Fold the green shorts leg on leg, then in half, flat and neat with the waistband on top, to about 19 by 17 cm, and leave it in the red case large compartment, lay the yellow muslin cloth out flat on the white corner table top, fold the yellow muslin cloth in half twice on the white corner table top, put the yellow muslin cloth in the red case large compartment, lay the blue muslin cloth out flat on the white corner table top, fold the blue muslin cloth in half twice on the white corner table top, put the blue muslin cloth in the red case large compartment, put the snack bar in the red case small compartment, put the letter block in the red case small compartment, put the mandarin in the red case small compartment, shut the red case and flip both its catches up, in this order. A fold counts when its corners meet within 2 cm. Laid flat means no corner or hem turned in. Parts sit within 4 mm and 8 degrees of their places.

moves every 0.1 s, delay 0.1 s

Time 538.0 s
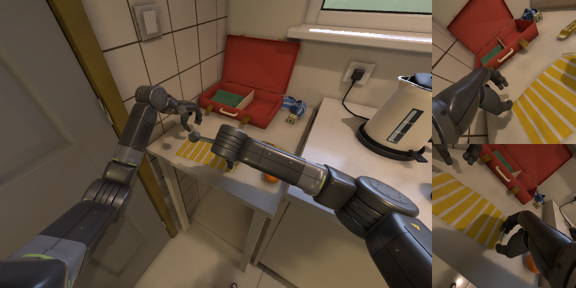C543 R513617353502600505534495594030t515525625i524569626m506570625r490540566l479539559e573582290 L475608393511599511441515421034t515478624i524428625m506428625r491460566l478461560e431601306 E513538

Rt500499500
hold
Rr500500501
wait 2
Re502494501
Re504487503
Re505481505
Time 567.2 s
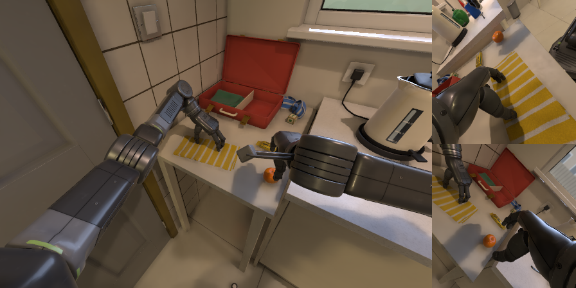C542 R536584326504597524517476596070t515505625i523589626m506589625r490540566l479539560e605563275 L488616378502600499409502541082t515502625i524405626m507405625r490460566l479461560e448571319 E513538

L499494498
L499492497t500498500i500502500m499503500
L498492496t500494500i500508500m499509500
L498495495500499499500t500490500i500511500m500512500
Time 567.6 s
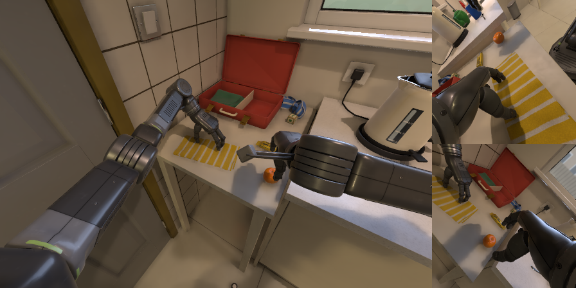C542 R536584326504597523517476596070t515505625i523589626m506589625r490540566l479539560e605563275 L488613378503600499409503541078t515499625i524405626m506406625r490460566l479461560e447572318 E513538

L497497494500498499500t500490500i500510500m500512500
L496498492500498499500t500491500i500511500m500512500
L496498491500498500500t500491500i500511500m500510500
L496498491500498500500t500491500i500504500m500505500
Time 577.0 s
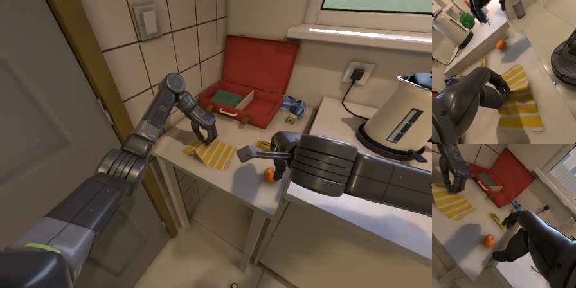C542 R536584326504597523517476596070t515505625i523589626m506589625r490540566l479539560e605563275 L486606372503600499407504536000t516457622i523443625m506445624r490457556l478458551e440580316 E513538

hold
hold
L499499499i499507498
hold
hold
Lm500506497
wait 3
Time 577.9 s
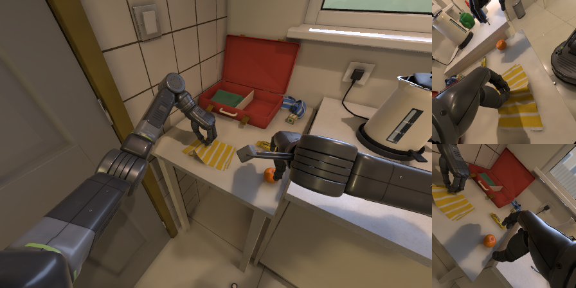C542 R536584326504597524517476596070t515505625i523589626m506589625r490540566l479539560e605563275 L486606372503600499407504536000t516457622i523443625m507445624r490457556l478458551e440580316 E513538

L500494499500499499500
L500489499500498498500
L499483499499497497500
L499480499498497496500
L500478499498497495500e495492503
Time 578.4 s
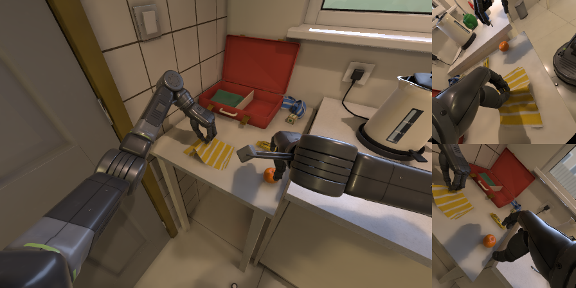C542 R536584326504597524517476596070t515505625i523589626m506589625r490540566l479539560e605563275 L486601372507600497406508532000t516457622i523443625m507445624r490457556l478458551e439579316 E513538

L500478500499496495500e492491503
L500480500499495496500e492493502
L500482500499494496500
L501484501499491497500
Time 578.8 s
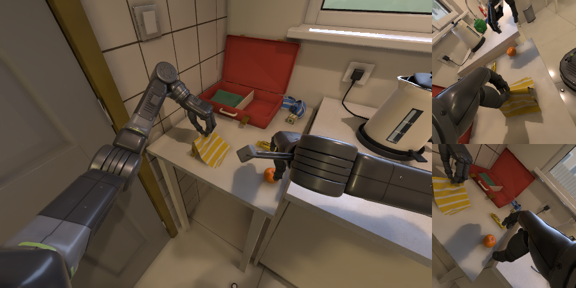C542 R536584326504597524517476596070t515505625i523589626m506589625r490540566l479539560e605563275 L486594372513599496405513527000t516457622i523443625m507445624r490457556l478458551e436577316 E513538

L502484502500488499500
L503486502500487501500
L504487503500487501500
L504489503500486501500
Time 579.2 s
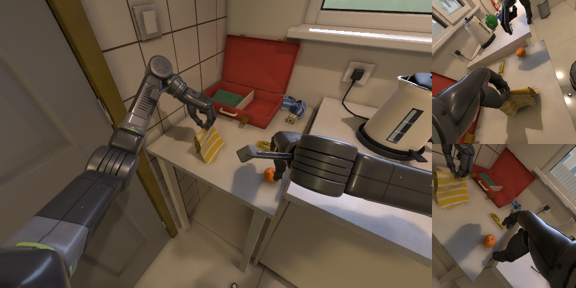C542 R536584326504597523517476596070t515505625i523589626m506589625r490540566l479539560e605563275 L487588373514599498402514511000t516457622i523443625m507445624r490457556l478458551e435578316 E513538

L504491504501486501500
L504494503500486501500
L504496503500487501500
L503497503500487501500
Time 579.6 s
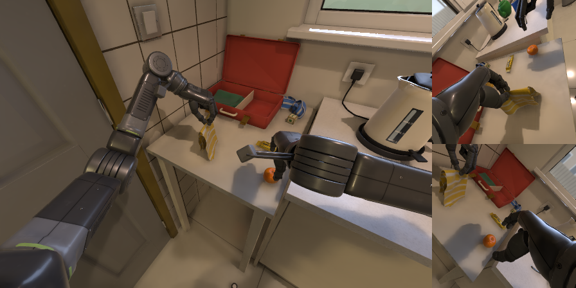C542 R536584326504597523517476596070t515505625i523589626m506589625r490540566l479539560e605563275 L488585375513599501401513492000t516457622i523443625m507445624r490457556l478458551e434579315 E513538

L503498503500486501500
L503498503500486501500
L504498503500486501500
L504497503500487501500
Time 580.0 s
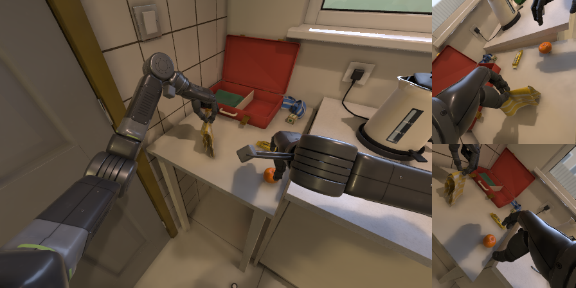C542 R536584326504597523517476596070t515505625i523589626m506589625r490540566l479539560e605563275 L490585377511599503404512473000t516457622i523443625m507445624r490457556l478458551e433582314 E513538

L504498503499487501500
L504498503499486501500
L504498503500486501500
L504498503500487501500
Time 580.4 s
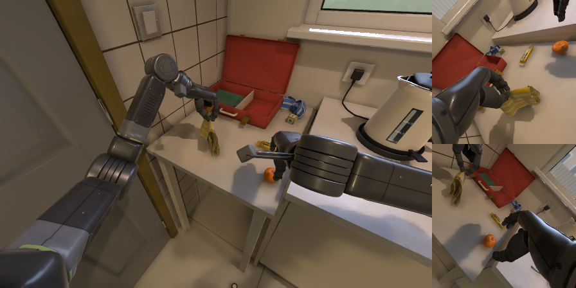C542 R536584326504597523517476596070t515505625i523589626m506589625r490540566l479539560e605563275 L491584379509600503411510455000t516457622i523444625m507445624r490457556l478458551e434583314 E513538

L503498503500487501500
L503498503500487502500
L504498503500486502500
L504498503499486501500
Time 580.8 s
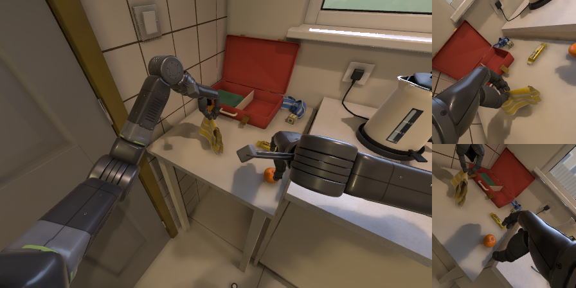C542 R536584326504597523517476596070t515505625i523589626m506589625r490540566l479539560e605563275 L492584381506600505421508439000t516457622i523444625m507445624r490457556l478458551e435583314 E513538

L504498503499487501500
L503498503500487501500
L503498503500488501500
L502499502500491501500
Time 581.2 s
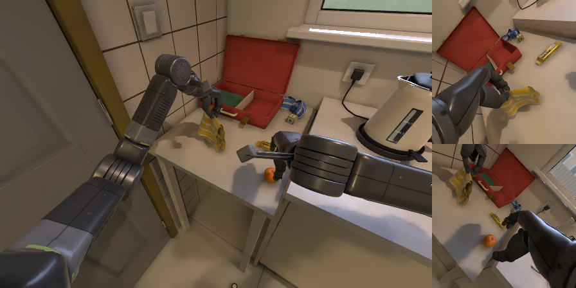C542 R536584326504597523517476596070t515505625i523589626m506589625r490540566l479539560e605563275 L494584383504600505435506424000t516457622i523444625m507445624r490457556l478458551e437583314 E513538

L502499501500493501500
L501499500
hold
hold
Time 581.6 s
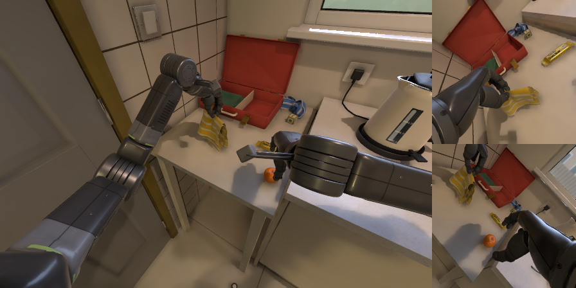C542 R536584326504597524517476596070t515505625i523589626m506589625r490540566l479539560e605563275 L494584383503600505440505420000t516457622i523444625m507445624r490457556l478458551e438583314 E513538

hold
hold
hold
L498497497
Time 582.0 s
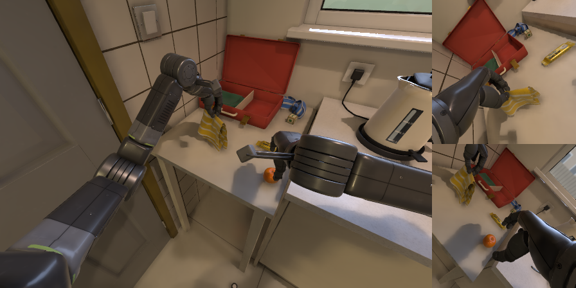C542 R536584326504597524517476596070t515505625i523589626m506589625r490540566l479539560e605563275 L494584383503600505440505420000t516457622i523444625m507445624r490457556l478458551e438583314 E513538

L497495495
L496493493500499500500
L495491491
L494491489499499500500
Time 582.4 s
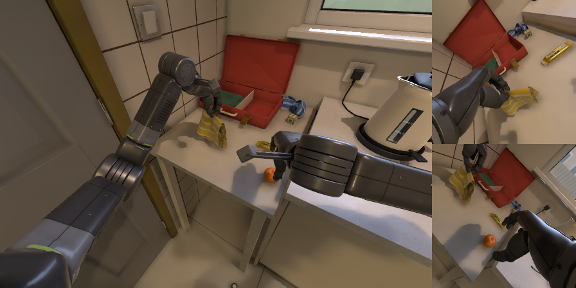C542 R536584326504597523517476596070t515505625i523589626m506589625r490540566l479539560e605563275 L493582382503600505440505420000t516457622i523444625m507445624r490457556l478458551e437583314 E513538

L493492488
L493495488
L492497488500499500500
L492499487
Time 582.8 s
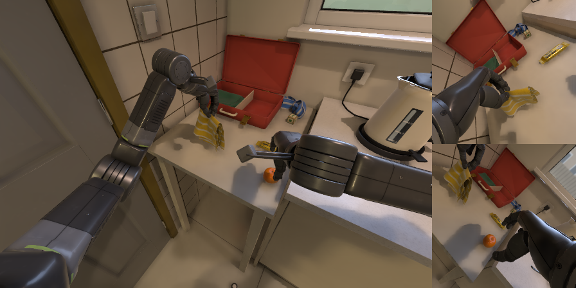C542 R536584326504597524517476596070t515505625i523589626m506589625r490540566l479539560e605563275 L490580377503600504441505419000t516457622i523444625m507445624r490457556l478458551e434584313 E513538

L492499487
L492499487
L492498487500499500500
L492499486
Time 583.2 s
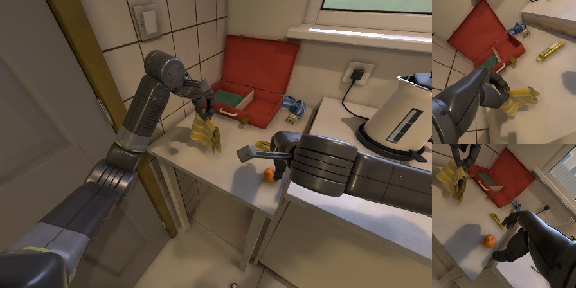C542 R536584326504597523517476596070t515505625i523589626m506589625r490540566l479539560e605563275 L487580372503600504442505419000t516457622i523444625m507445624r490457556l478458551e431587312 E513538

L492498486
L492499485
L492499485500499500500
L492499486
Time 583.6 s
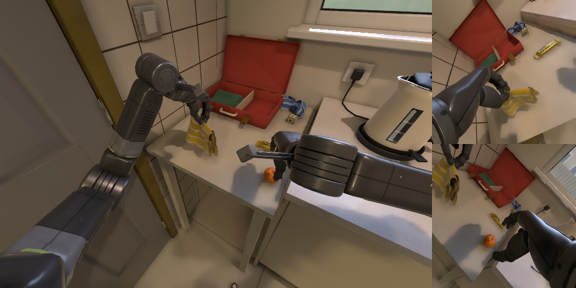C542 R536584326504597523517476596070t515505625i523589626m506589625r490540566l479539560e605563275 L484580367503600504442505418000t516457622i523444625m507445624r490457556l478458551e427589310 E513538

L492499487
L492499487499499500500
L493498487e488500496
L493499486e484499496
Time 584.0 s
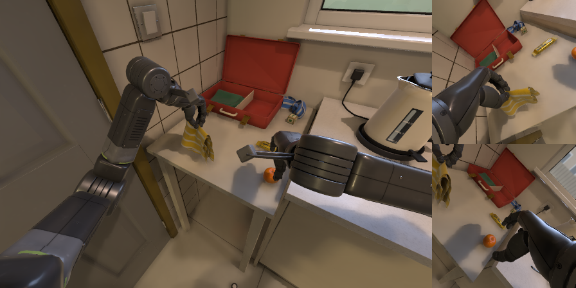C542 R536584326504597523517476596070t515505625i523589626m506589625r490540566l479539560e605563275 L480580362503600504444505418000t516457622i523444625m507445624r490457556l478458551e424590308 E513538

L492500486e482498495
L492503486e480499494
L493505488e479497493
L497508493e486500494
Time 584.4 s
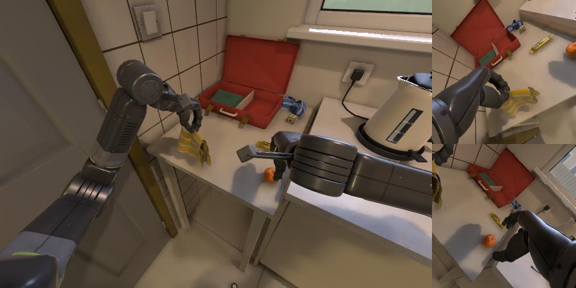C542 R536584326504597523517476596070t515505625i523589626m506589625r490540566l479539560e605563276 L477581357503600504444505417000t516457622i523444625m507445624r490457556l478458551e416590305 E513538

L501509500499500501500
L504509506
L507507509499500501500
L508505510
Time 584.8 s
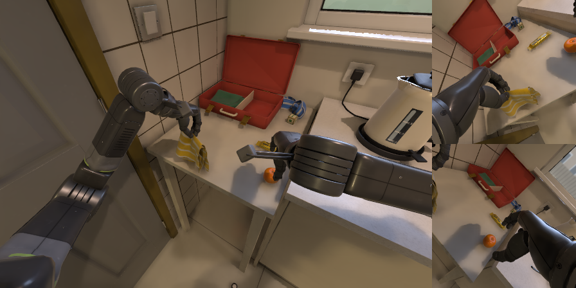C542 R536584326504597523517476596070t515505625i523589626m506589625r490540566l479539560e605563276 L478585358502600503444504417000t516457622i523444625m507445624r490457556l478458551e416590305 E513538

L508504510499500500500
L507503510
L506502510500500501500
L506500508500500501500
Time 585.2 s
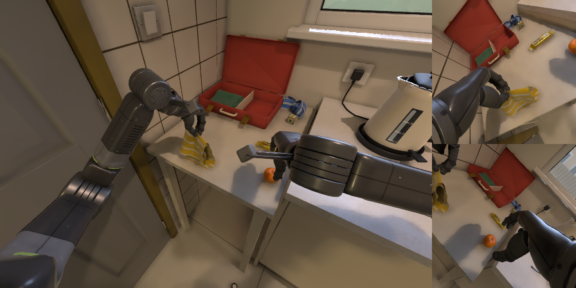C542 R536584326504597523517476596070t515505625i523589626m506589625r490540566l479539560e605563275 L481587363501600501444502417000t516457622i523444625m507445624r490457556l478458551e419590307 E513538

L505499506
L503499503
hold
hold
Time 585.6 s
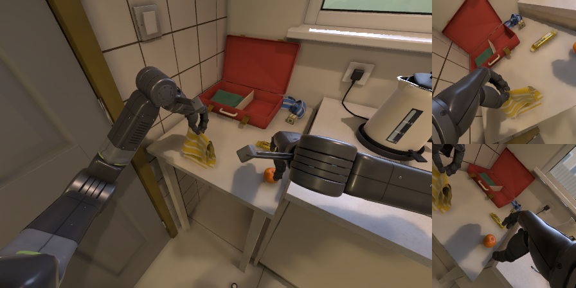C542 R536584326504597523517476596070t515505625i523589626m506589625r490540566l479539560e605563275 L482587364501600501444501417000t516457622i523444625m507445624r490457556l478458551e420589308 E513538

hold
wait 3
L500500499
L500501499
L500503499
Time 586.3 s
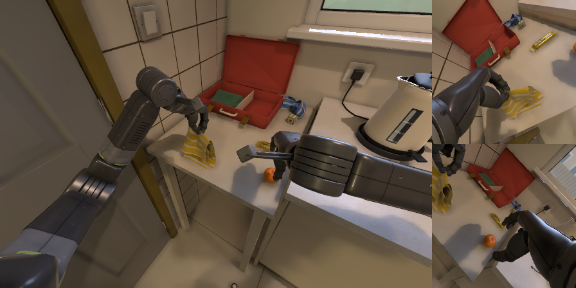C542 R536584326504597524517476596070t515505625i523589626m506589625r490540566l479539560e605563275 L482588364501600501444502417000t516457622i523444625m507445624r490457556l478458551e420589307 E513538

L500505499
L500506499
L500506499
L500506499
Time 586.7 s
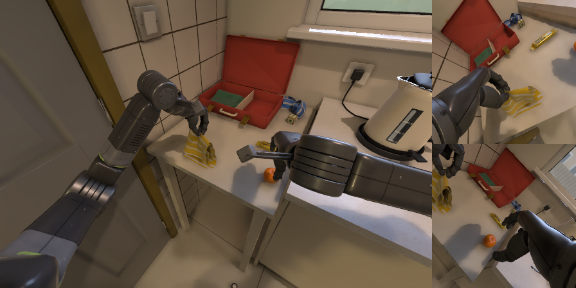C542 R536584326504597523517476596070t515505625i523589626m506589625r490540566l479539560e605563275 L482590365501600501444502417000t516457622i523444625m507445624r490457556l478458551e420591306 E513538

L500506499
L500506499
L500505498
L500504498
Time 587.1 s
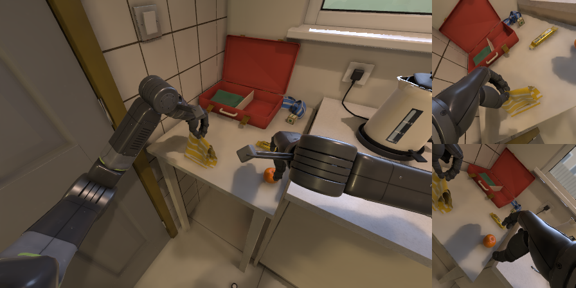C542 R536584326504597523517476596070t515505625i523589626m506589625r490540566l479539560e605563275 L482593365501600501444502417000t516457622i523444625m507445624r490457556l478458551e419592305 E513538

L501503499
hold
hold
hold
